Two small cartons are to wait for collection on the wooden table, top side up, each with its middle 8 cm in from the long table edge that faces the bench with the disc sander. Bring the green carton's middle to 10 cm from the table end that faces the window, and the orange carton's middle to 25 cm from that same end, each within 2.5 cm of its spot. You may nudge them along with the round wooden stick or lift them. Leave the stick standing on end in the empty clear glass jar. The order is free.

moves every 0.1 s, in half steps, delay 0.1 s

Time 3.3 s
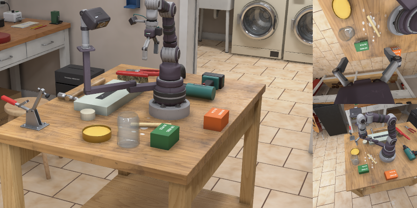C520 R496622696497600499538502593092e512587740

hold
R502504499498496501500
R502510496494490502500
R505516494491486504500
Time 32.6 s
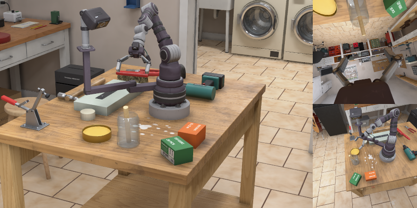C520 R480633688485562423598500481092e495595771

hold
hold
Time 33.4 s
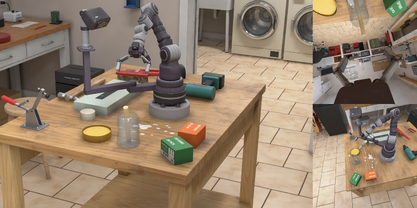C520 R480633688485562423598500481092e495595771

hold
hold
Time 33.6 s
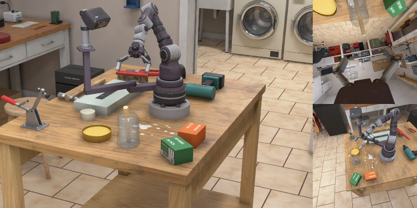C520 R480633688485562423598500481092e495595771

hold
hold
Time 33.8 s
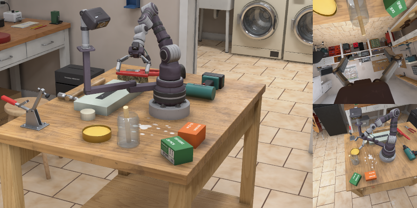C520 R480633688485562423598500481092e495595771

done
